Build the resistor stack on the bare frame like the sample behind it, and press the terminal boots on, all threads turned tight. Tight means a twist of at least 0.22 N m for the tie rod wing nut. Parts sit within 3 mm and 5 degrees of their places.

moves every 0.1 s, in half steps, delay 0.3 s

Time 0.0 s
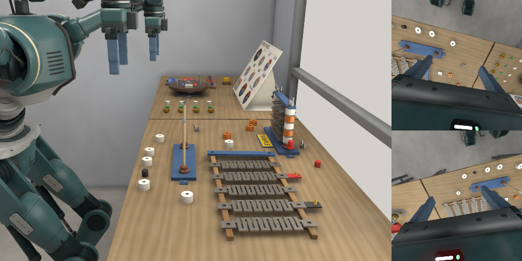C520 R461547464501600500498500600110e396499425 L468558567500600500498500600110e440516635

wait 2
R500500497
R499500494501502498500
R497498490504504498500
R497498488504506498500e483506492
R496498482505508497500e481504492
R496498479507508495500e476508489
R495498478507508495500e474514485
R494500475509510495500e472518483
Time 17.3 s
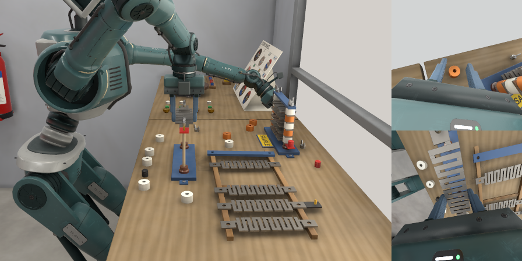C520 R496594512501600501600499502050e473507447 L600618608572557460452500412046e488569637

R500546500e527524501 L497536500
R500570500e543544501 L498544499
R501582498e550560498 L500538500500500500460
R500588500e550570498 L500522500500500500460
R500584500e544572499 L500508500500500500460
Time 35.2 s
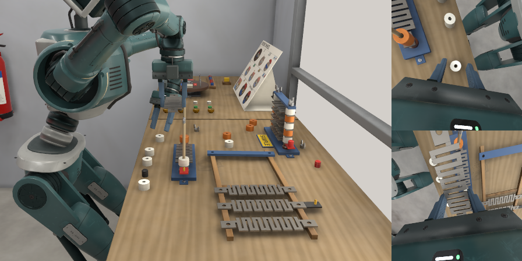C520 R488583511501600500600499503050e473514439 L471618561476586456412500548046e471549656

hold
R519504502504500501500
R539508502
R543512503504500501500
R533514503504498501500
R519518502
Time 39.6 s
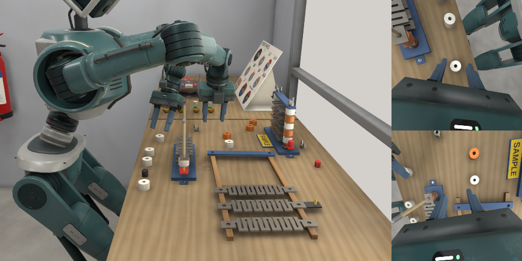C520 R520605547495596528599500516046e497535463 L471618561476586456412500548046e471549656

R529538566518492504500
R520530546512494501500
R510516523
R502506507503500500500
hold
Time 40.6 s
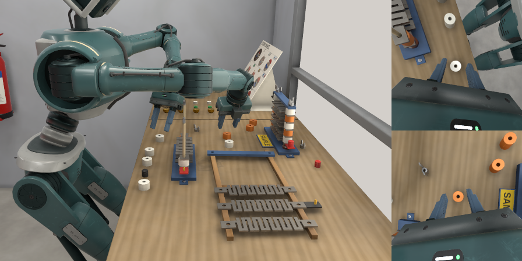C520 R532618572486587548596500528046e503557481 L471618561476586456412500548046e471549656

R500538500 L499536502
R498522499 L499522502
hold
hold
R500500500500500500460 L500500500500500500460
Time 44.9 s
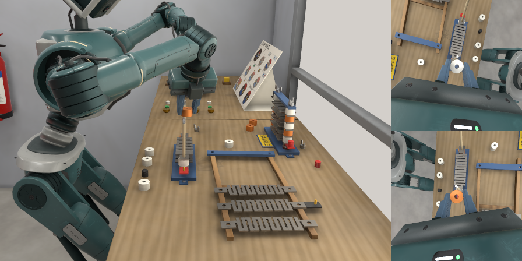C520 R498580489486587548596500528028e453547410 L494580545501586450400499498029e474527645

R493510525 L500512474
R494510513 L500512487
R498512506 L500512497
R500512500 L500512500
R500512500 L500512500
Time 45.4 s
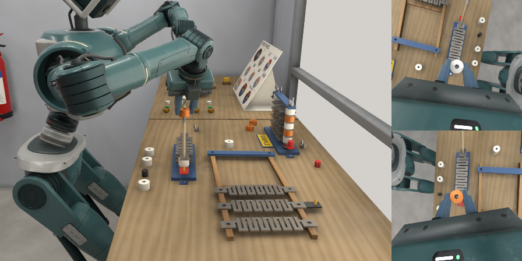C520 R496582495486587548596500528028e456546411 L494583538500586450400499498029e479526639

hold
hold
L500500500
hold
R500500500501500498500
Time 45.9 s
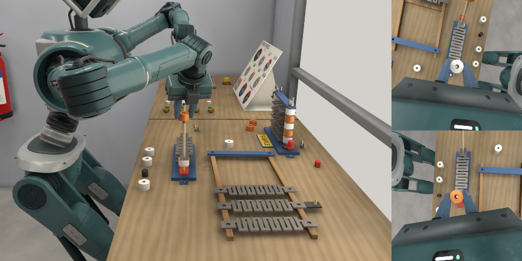C520 R496585496486586548596500528028e456547411 L494586538500586450400499498028e479527639

R498504499502500494500 L503504500499500504500
R494510498503498490500 L504510501500500510500
R496516499 L504518501
R496524499 L503522500
R497528500499500504500 L503526500500498497500e501498498
R498530499497500508500 L501528498499498494500
R500528500497500508500 L501528498501500493500
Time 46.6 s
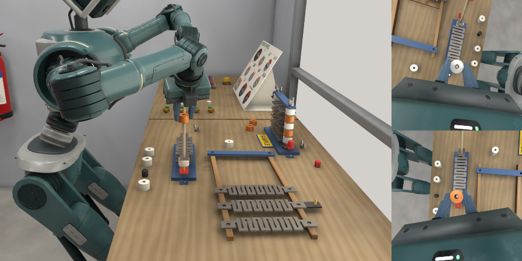C520 R496587495491586550596494528028e454549410 L494588538496586450400494498028e481529639

R500530500497500508500 L498528499501500493500
R500540500e508502503 L498538499
R500552500e503508500 L498552499
R500562500e501514498 L500564500
R500566500502500501500e503514500 L500568500
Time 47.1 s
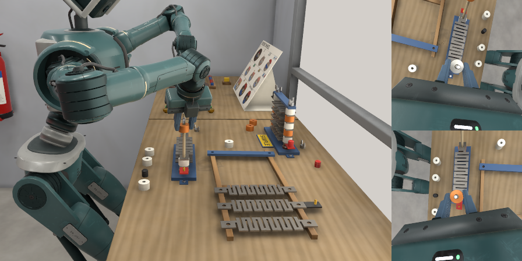C520 R496594495487587548596499528028e456550411 L494595538500586449400499498028e481529638

R500556500 L500558500
R500542500500500500518 L498542499501500498517
R500522500 L498522499
L500508500
hold
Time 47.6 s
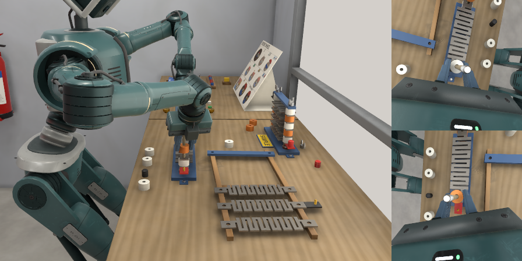C520 R496610495486586548596500528028e457553411 L494610538500586449400499498028e485535635

R500500500
L500500500
R501498498 L500498503
R504488488500498500500 L502488514
R511474473498496499500 L504476531500498500500
R521464453494486498500 L512472556500496500500
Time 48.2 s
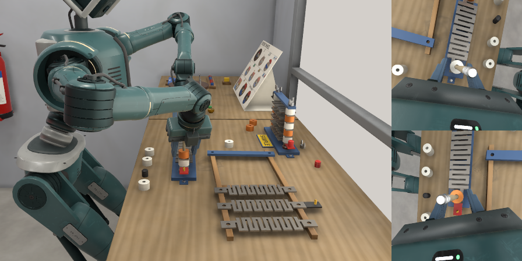C520 R496613495486587548596500528046e457554411 L494613538501586450400500498046e486536634

R534460438491476495520 L526474577500492500500
R541460428488470496500 L545484589500490500500e442514571
R545464426488466496500 L558498589500488500500e448518556
R545472436488464493500 L570512583500488500500
R544482448488464493500 L578520579500490500500
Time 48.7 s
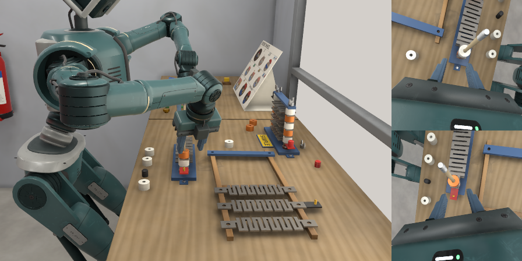C520 R502605484483589542592499540052e455552410 L498607551503586450400500493046e478537646

R542492462487464490500 L580522576500490500500
R541500471487464490500 L582524574500490500500
R539508480490464490500e532486520 L582522574500492500500
R538512487490466490500 L582520574500492500500
R539514490491466488500 L583518573501492498500
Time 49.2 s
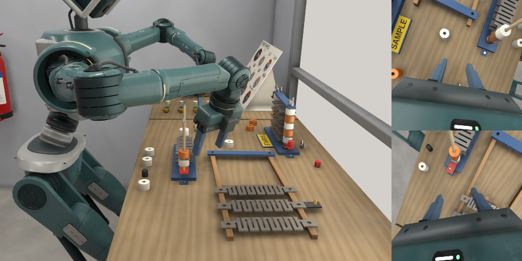C520 R513599470478594526574499567066e462549414 L518611572508586450401500483046e469544657

R540516491491466488500 L584518571501492498500
R542518492493464487500 L585514570501492498500
R545522495493464487500 L585514570500492500500
R548526497496466486500 L583512566500494500500e539512467
R551528500496466486500 L577510558e540512463
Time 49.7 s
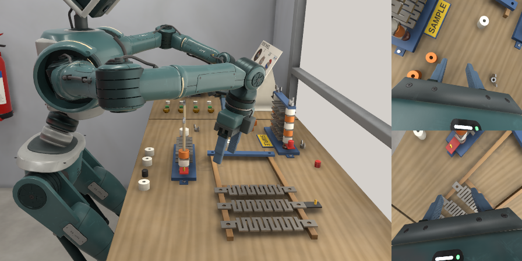C520 R524603466481598511549500587066e470547419 L540616591512586450403500476046e470550657

R553532501496466486500 L561504545501496498500e536516467
R556536503497466485500 L542504533
R558540507498466486500 L524502519
R557540509500470487500
R547534509500476490500
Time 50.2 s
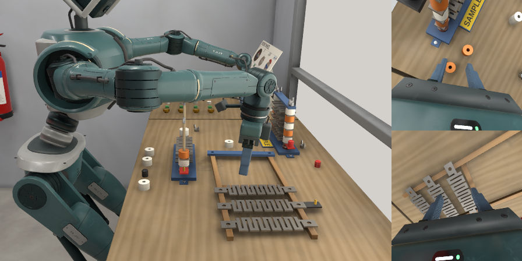C520 R535609466490599502521500598066e477549425 L559618605514586451404500473046e480555648

R533524506499484492500
R516512502499492494500e507496508
Re503494502
R500498500500500500500
hold
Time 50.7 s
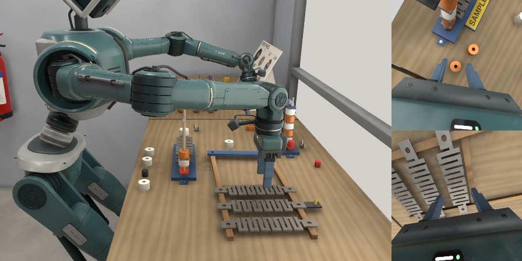C520 R549619467500600500496500600066e484553431 L562618607514586451404500472046e481556647

hold
hold
hold
R500518503
R499536504
R499544504
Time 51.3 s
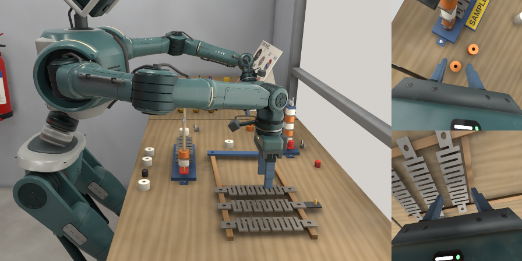C520 R549619468501600500496500600066e484552431 L562618608515586451404500472046e481555647

R499536502
R500522500
hold
hold
R500500500500500500460
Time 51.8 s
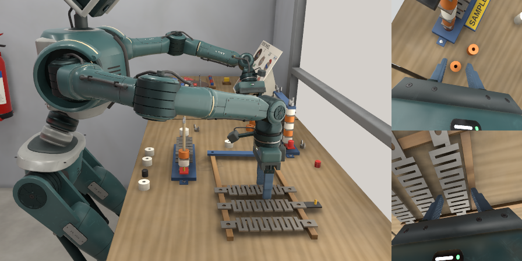C520 R549627468500600500496500600066e485556432 L562618607515586451404500472046e481555647

R500500500500500500460
R500500500500500500460
R500500500500500500460
R500500500500500500490
R500500500500500500490
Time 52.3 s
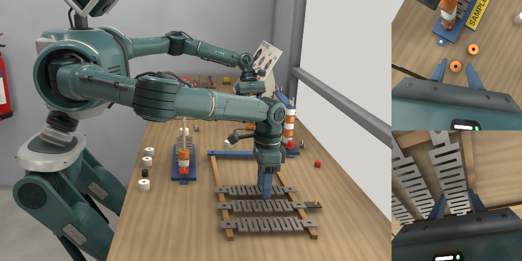C520 R549628468501600500496500600050e485556432 L562618608515586451404500472046e481555647

R500500500500500500490
hold
R500496500
R500482503
R501460506500504500500
R506434515500514500500
R512416527500524500500
R516406538500532500500
R517402544500536500500
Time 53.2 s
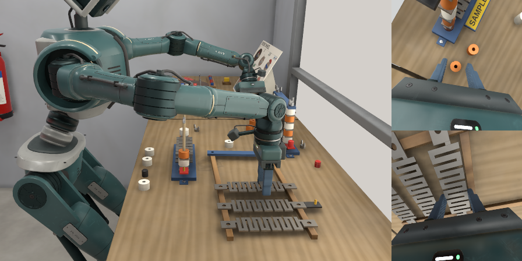C520 R549624469501600500497500600050e485555432 L562618607515586451404500472046e481555647

R514404544502538501500e517454536
R508408542500538500500e514452537
R498416539500538500500
R486426537500538500500
R472440536500538500500
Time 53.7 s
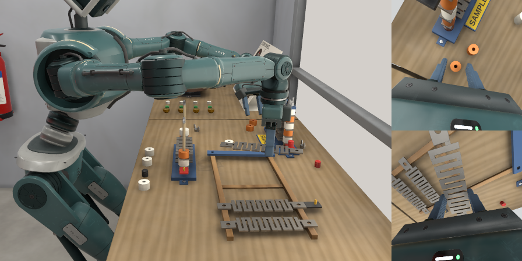C520 R553600478501600500526500597050e488544438 L562618607515586451404500472046e481555647

R457450535500538500500
R444460532502538501500
R432470528502540501500
R418482527500540503500
R408488527500538503500e469480471
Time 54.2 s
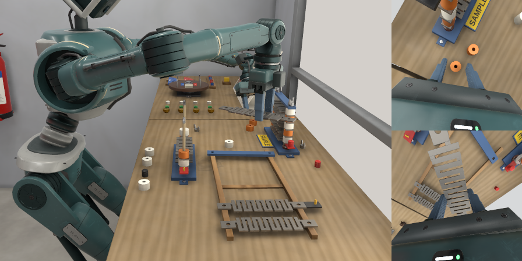C520 R548582488501600500558499582050e488535442 L562618608515586451404500472046e481556647

R401494526500538500500e469480471
R401496526500538500500e471482475
R402502527502538501500e476486481
R405506530502540501500e481486488
R407510534500540503500e488484496
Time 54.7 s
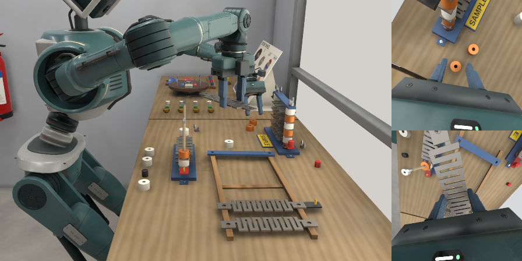C520 R526577496501600500583499556050e481530435 L562618608514586451404500472046e481556647

R410514536500538503500e493482505
R418520537502536501500e497482510
R429522536502534501500
R444518530502528501500
R463512522502520501500
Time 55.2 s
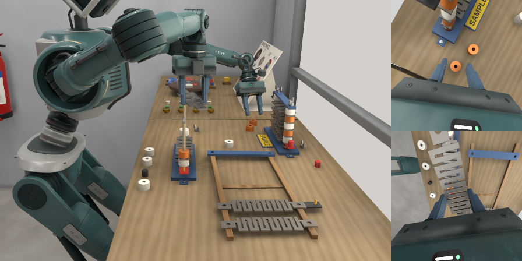C520 R503578503501600500596499527050e477526433 L562618607515586451404500472046e481556647

R480506512
hold
R500500500500500500500
hold
R500498500
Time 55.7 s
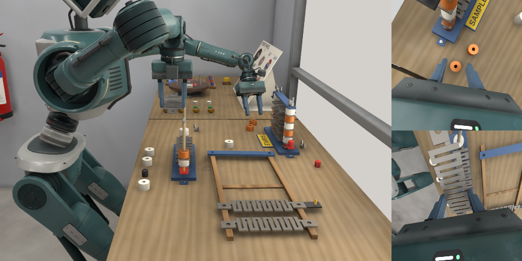C520 R488583511500600500600500503050e478522437 L562618607515586451404500472046e481556647

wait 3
R520504500
R539510502
R542514502
R533516503
R519518502501500498500
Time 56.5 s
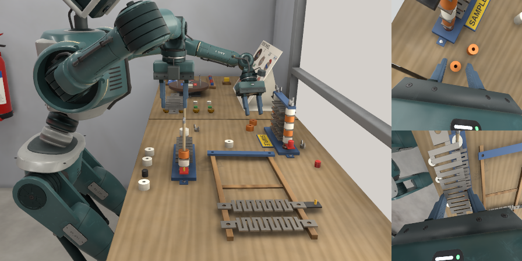C520 R490584511500600500600500502050e478523437 L562618608515586451404500472046e481556647

R507520501
R500520500
R500520500e502502501
R500520500
R500518500
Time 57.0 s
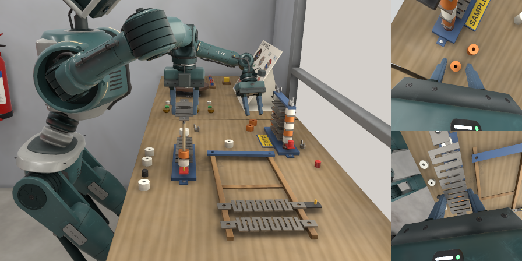C520 R496589512501600500600499502050e481526438 L562618608515586451404500472046e481556647

R500512500
R499504502502500501500
R499498502
hold
hold
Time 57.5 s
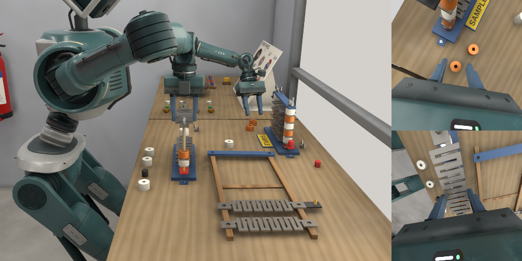C520 R496594512500600500600500502050e482527438 L562618607515586451404500472046e481556647

hold
R500518500
R500540500
R500562500
R500570500
R500562500e515522507
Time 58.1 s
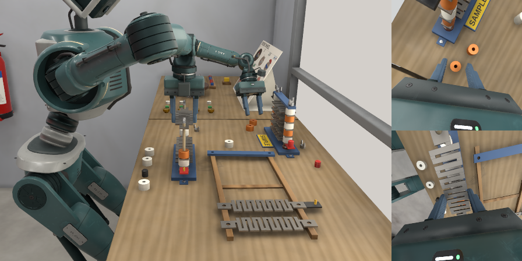C520 R496596512500600501600500502050e482528438 L562618608515586451404500472046e481556647

R500546500500500500516
R500526500
hold
hold
hold
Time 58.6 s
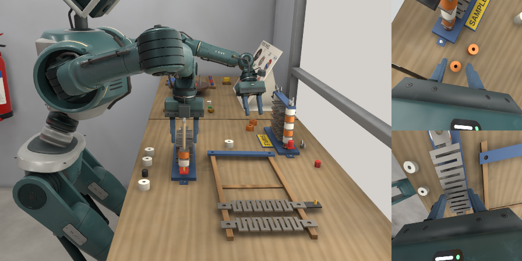C520 R496611512500600500600500502057e487534440 L562618608515586451404500472046e481555647

hold
R500496500
R502482504
R509466512503498500500
R522456533510496500500
R537456550514494501500
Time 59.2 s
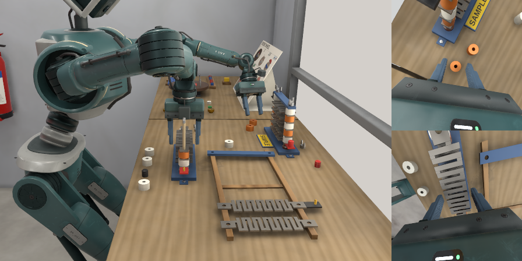C520 R496611512500600501600500502066e487535440 L562618608515586451404500472046e481556647

R553474565522490502500
R566492572526486503480
R576504578530484504500
R580510583532484505500e532540540
R581520581532484505500
